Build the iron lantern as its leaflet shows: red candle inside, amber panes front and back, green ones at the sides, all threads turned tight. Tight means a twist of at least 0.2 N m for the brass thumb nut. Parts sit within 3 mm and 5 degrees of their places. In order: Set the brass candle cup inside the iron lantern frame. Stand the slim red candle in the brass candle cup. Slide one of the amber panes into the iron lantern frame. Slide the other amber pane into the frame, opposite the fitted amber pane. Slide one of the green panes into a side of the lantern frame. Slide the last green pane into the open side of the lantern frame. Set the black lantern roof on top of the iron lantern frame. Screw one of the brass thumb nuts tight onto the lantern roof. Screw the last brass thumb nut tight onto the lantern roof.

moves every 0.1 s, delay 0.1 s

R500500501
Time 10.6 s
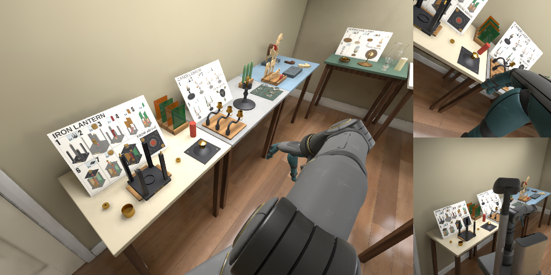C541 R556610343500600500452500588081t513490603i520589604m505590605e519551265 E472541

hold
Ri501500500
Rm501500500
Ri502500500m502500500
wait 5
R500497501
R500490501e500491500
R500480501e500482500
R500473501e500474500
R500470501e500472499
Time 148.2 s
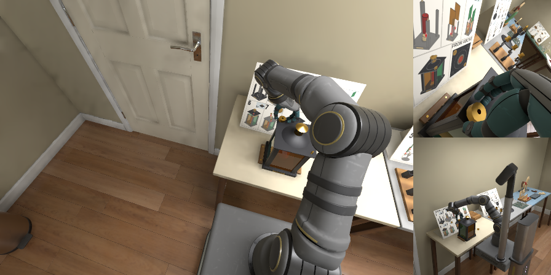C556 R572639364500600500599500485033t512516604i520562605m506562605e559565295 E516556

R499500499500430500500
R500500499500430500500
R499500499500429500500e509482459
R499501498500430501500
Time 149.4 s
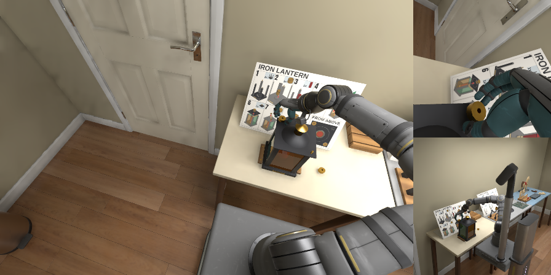C556 R572638364502600499443502582034t513516604i520562605m506562605e598574268 E516556

R500500500500429501500
R499501500500429501500t500502500i500498500m500497500e480540560
R499501500500429501500t500505500i500496500m500495500
R499501499499434501500i500496500m500495500
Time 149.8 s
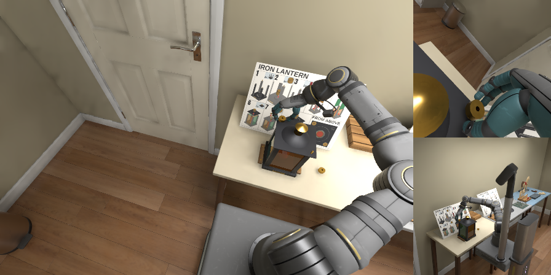C556 R572638364501600501401501517031t513517604i520561605m506561605e601593282 E516556

R499500499499469500500t500504500i500496500m500495500
R499499499499512500500t500504500i500496500m500496500
R501499499500547499500e532489457
R501498499500564500500t501509498i500496499m499495498
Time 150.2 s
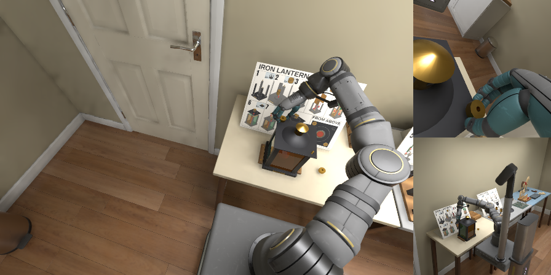C556 R572638364501600500401501489022t512522604i520556605m506556606e594597293 E516556

R500498500500570500500t503520493i499491497m499489495
R500499500501572501500t503524491i498488496m499487494
R500499500501572501500t503521492i498490496m500489495e497444451
R499499500501571501500i498489497
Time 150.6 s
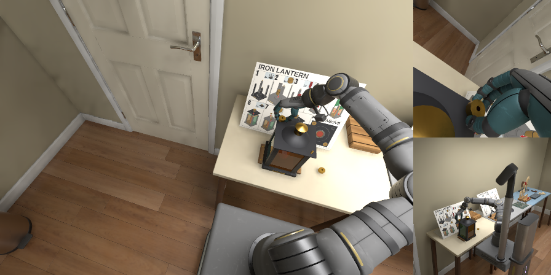C556 R572639364502600499421502561018t513524604i520555605m505554605e603589275 E516556

R499500500501571501500t502518494i498490498m500491497
R499501499501570501500t501517495i499491498
R499501499501570500500t502515496i499493498m499493498
R500500500501569500500t503511497i499496498m499494498e402450518
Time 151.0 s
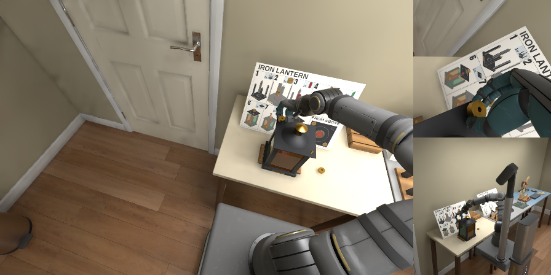C556 R572639364501600498488502599018t511524604i520554605m506554605e590564268 E516556

R501497500502570500500t504508498i499497499m500495498
R502495501503571499500t504507498
R502495501502572499500t503510498i499494499m500492498
R501496502502572498500t502512497i498492498m500491497
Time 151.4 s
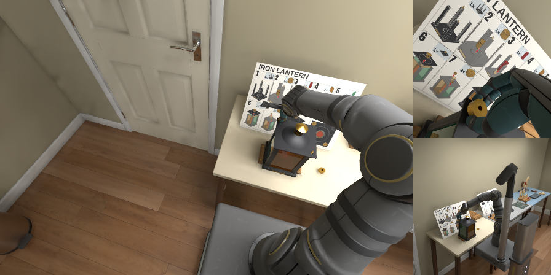C556 R572639363499600497553503585019t512524604i520556605m505555605e563551274 E516556

R501497501501572498500e494524544
R500498501500572498500i499494498m500493497
R500498500499572499500t502512497i499496499m500495498
R500498500499571499500t503511497i500497499
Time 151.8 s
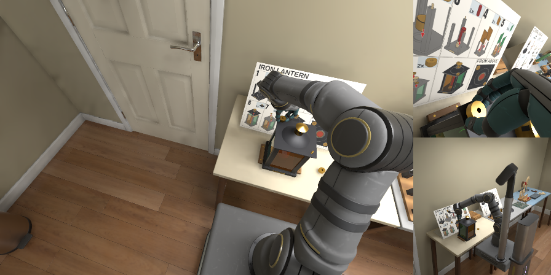C556 R572639364499600500599501510019t512522604i520554605m506554605e560557286 E516556

R500498500499571499500t503510498m500496499
R500499500499570499500t503508499i500498500
R500499500499558500500t501503499i500499500m500498499
R499499500498542500500t500499500i499500500m500500499
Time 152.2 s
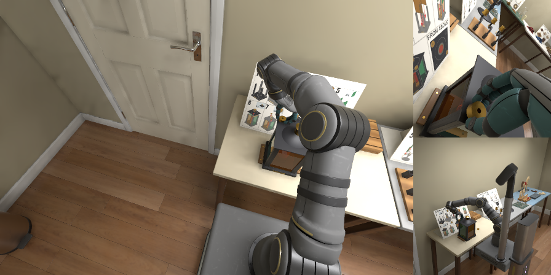C556 R573639364499600501583501444020t511522605i520554605m506554606e558571301 E516556

R499499500499524500500i499501500
Rt501498500i500502500m500501500
R499500499t501498500i500502500m500501500
Rt500495500i500504500m500504500
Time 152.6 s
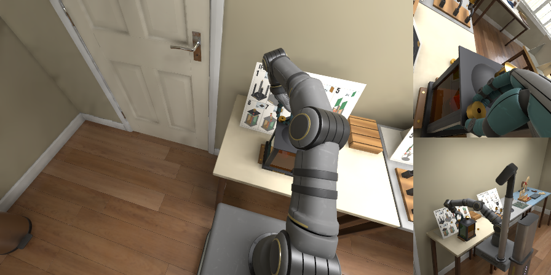C556 R572638364500600501556500417024t511520605i520556605m506557606e557580306 E516556

Rt501496500i500506500m500507499
Rm500505499
Rt501499500
R501499500499495501500m499500500e504499498
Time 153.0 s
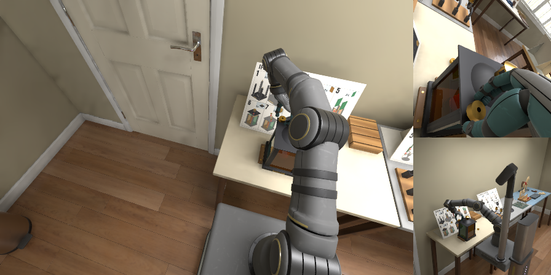C556 R572639364500600500556500417034t512516605i520562605m506563605e557580307 E516556

R501499500499488501500
R501499500499472500500
R500500500500454500500
R500499499500440500500
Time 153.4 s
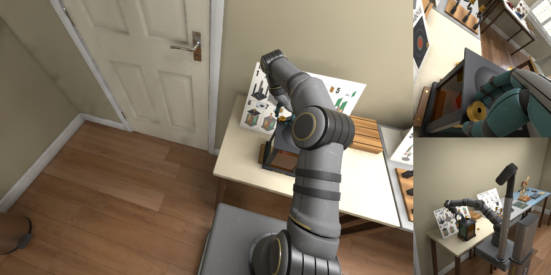C556 R572639364499600499570500429034t512516605i520562605m505563605e558578305 E516556

R500499499500433500500e504453459
R500499499500431500500
R500499499500430500500
R500500499500430500500
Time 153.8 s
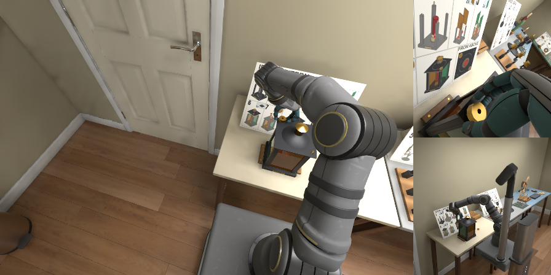C556 R572639364500600499599500485034t512516605i520562605m505563605e559563294 E516556

R499500498500430500500
R499500498500430500500
R499500498500429500500e512485462
R500501499500430501500
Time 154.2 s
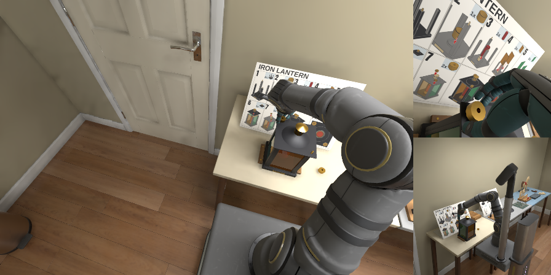C556 R572639364500600499574501567034t512516605i520562605m505563605e560553279 E516556

R500502500500433501500
R501501502501434501500
R502498503502433501500
R504495502502432502500e604575485
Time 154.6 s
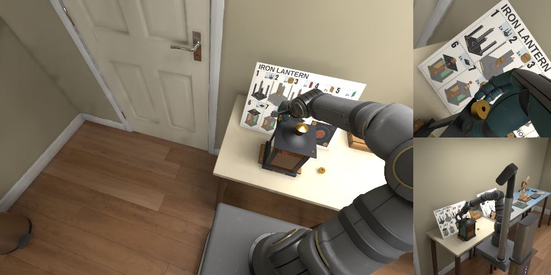C556 R571640363502600497506503600034t514516605i520562605m505563605e572553271 E516556

R505494502503431503500
R505494502502430503500
R503497501501430503500
R501500500501429502500
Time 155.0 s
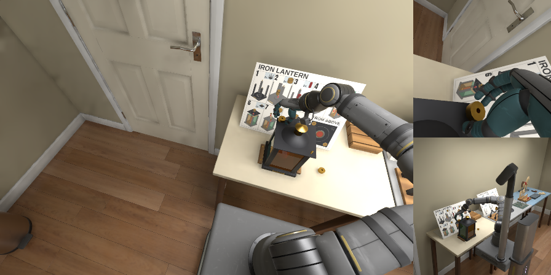C556 R572639364502600499443502582034t513516605i520562605m505563605e600578269 E516556

R500502500500429501500
R500501499500429501500t500505500i500495500m500495500
R500501500500429501500
R499500499500449501500t500505500i500495500m500495500
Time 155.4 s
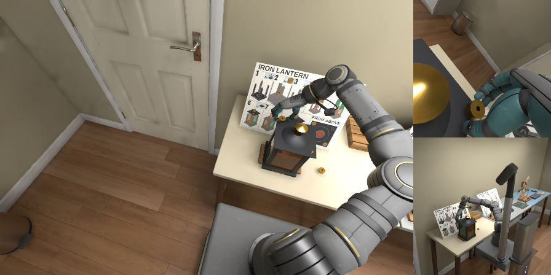C556 R572639364501600501401501517032t513517605i520561605m505561605e600594284 E516556

R499500500500491500500t500505500i500495500m500495500e494506509
R500499499499531499500t501507498i500496499m500497499
R501498499500557499500t502518495i499491498m500492497
R500498499500568500500t503524491i498488496m500489495
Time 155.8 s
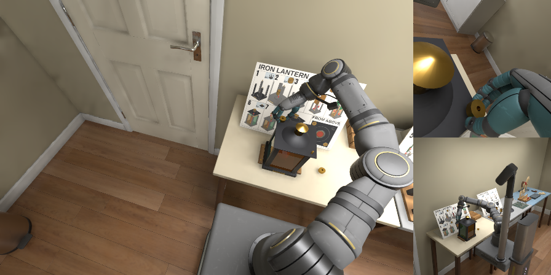C556 R572639364500600501401500489021t512523605i520556605m505555605e595597291 E516556

R499498499500571501500t503521492m500490496e521464439
R499498499501572502500t503520493i498487496
R499498499501572501500t504518494i499489496m500493497
R498499499501572501500t504516495i499491498m500494498
